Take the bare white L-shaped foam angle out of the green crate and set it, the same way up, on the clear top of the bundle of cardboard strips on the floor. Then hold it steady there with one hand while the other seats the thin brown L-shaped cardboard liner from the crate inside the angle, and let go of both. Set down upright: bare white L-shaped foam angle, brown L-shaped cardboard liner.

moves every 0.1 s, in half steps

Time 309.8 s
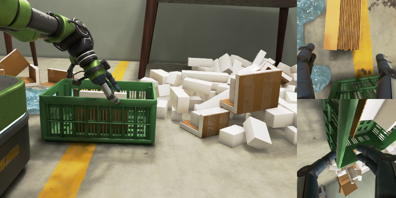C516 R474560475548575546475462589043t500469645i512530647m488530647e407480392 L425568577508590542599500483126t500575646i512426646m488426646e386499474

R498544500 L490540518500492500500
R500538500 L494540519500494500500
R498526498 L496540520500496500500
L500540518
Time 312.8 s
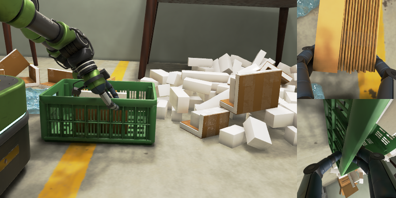C516 R474566475548575546474462589012t500481646i512510647m488510647e410474398 L425588586505590542599500487103t500559646i512439647m488439647e390489494

Ri500494500m500494500
Rt500507498i500495498m500496498
Rt500517493i500489494m500490494
Rt500525487i500483490m500483490
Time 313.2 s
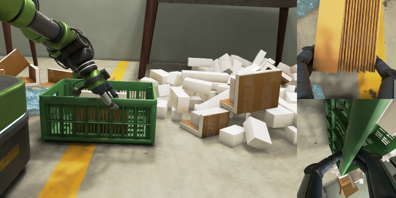C516 R474567475548575546475462589007t500483645i512508647m488507647e410474398 L425588586505591542599501487103t500559646i512439647m488439647e390489494

R506496491t500525487i500481489m500481490 L500496488
R516496481i500480489 L503496474
R531496466t500523489 L506496450
R546496452 L508496430
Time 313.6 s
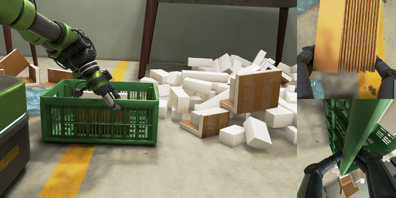C516 R476567472548575546474462589005t500485644i512507646m488507646e410477395 L426588582505591542599501487103t500559646i512439647m488439647e389492490

R557494442 L509496414
R562494435 L509496406
R561494429 L510496402
R560496426 L510496402
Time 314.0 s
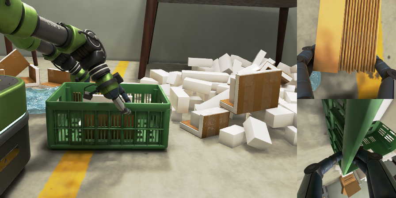C516 R485567463548575546474462589005t500485644i512507646m488507646e412482386 L427588569505591542599501487103t500559646i512439647m488439647e387499473

R554496423 L510496400
R549494418t500522489i500481490m500480489 L510496400
R542494415 L510496402
R536496411 L510496400
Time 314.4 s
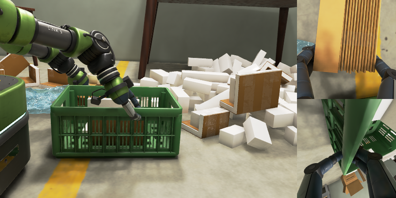C516 R494567449548575546474462589005t500485644i512507646m488507646e412488377 L429588552505590542599501487103t500559646i512439647m488439647e383502457

R532494411 L510496400
R530496410 L510494400
R528494410 L510494402
R526494409 L510496402
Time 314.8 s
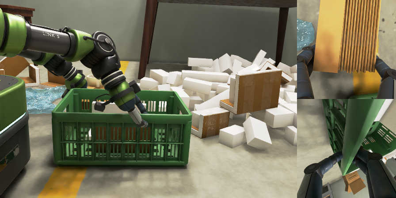C516 R498567436548575546475462589005t500485644i512507646m488507646e410493367 L430587538505590542599501487103t500559646i512439647m488439647e378502444

R526494411 L509496404
R523496415 L508496408
R521496425 L508496420
R516496440 L507496436
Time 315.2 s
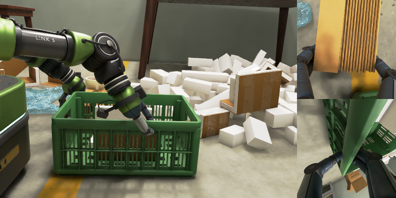C516 R503567421548575546475462589005t500485644i512507646m488507646e407496359 L432587522505590542599501487103t500559646i512439647m488439647e372501434

R512496460 L505496456
R507494477
hold
hold
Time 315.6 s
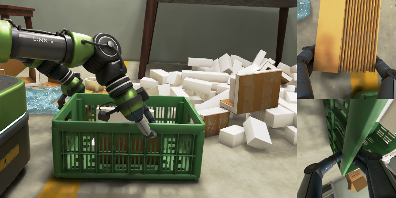C516 R504567418548575546475462589005t500485644i512507646m488507646e406497357 L432587518505590542599500487103t500559646i512439647m488439647e369500431

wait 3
Rt500515494i500487494m500486494 Lt500483502i500518502m500518502
Rt500504499i500497499m500497499 Lt500496501i500504501m500504501
Rt500499500i500501500m500501500 Lt500501500i500499500m500499500
Rt500498500i500502500m500502500 Lt500502500i500498500m500498500
Rt500497499i500503499m500503499 Lt500503500i500497500m500498500
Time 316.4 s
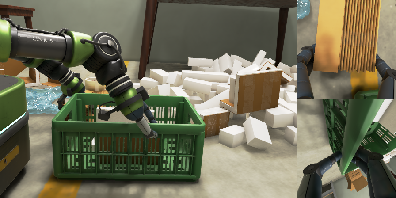C516 R504566418548575546475462589010t500482645i512509647m488509647e406497356 L432587518506590542599500487110t500562646i512436647m488436646e369500431

R498500500t500495500i500507500m500507500 Lt500505500i500496500m500496500
Rt500488500i500515500m500515500 Lt500512500i500491500m500490500
Rt500491501 Li500494500
Rt500497501 Lt500505499i500497500m500497500
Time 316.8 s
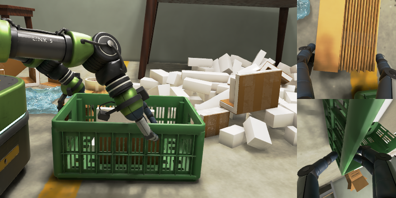C516 R504566418548575546474462589033t500472645i512522647m488522647e406497356 L432587518506590542599500487126t500574646i512428646m488426646e369500431

Ri500504500
R500492500 L500492500
R500472500m500501500 L500472500
R500450500 L500454500
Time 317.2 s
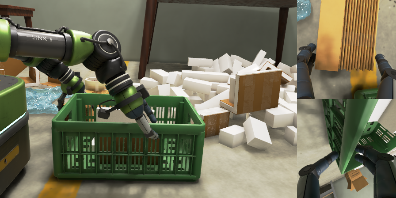C516 R504564418548575546474462589034t500474645i512525647m488525647e406497356 L432585518506591542599500486126t500573645i512428647m488427646e369500430

R498436500 L498440500
R498438500 L498442500
R498456500 L498458500
hold
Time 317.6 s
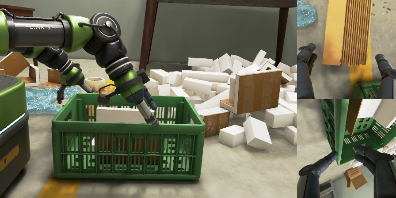C516 R503556418548575546474462589034t500474645i512525647m488525647e404498355 L432577518506590542599500487126t500573645i512428647m488427646e367500428

hold
hold
hold
R494492491502508498500t500499500i500502500m500502500 L515480499502506502500t500498500i500502500m500502500
R487484481507516497500t500490500i500510500m500510500 L529458498505514503500t500489500i500510500m500511500
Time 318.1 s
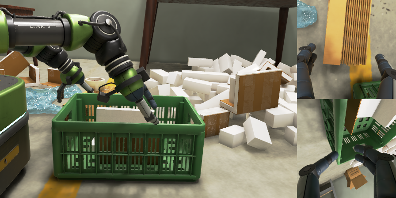C516 R503555417548575546475462589035t500473645i512525647m488525647e404498355 L432576517506590542599500486126t500573645i512428647m488428646e367499427

R476474469511528496500t500482500i500518500m500518500 L549430498509524506500t500487500i500512500m500512500
R469466461515536497500t500476500i500524500m500524500 L564408497511534508500t500488500i500511500m500512500
R464464454517542495500t500474500i500527500m500527500 L575394495513540509500t500488500i500511500m500512500
R463462452517544495500t500473500i500527500m500527500 L580392490515542509500t500487500i500511500m500512500
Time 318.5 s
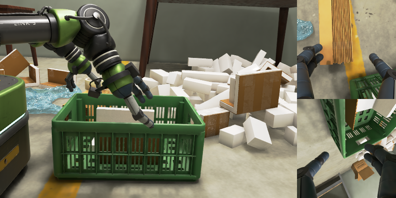C516 R499550412558571541490456589085t500448646i512550647m488550647e398500351 L442563517509588546595505470097t500557645i512443647m488444647e366500430

R463460452519546496500t500478500i500521500m500520500 L578406477514544511500t500488500i500511500m500512500
R463460452519546496500t500486499i500515499m500515499 L577424462514544511500t500495500i500510500m500505500
R463462452519546496500 L573450443514544511500t500495500i500505500m500505500
R463462452517546495500 L567470430515544509500t500499500i500499500m500501500
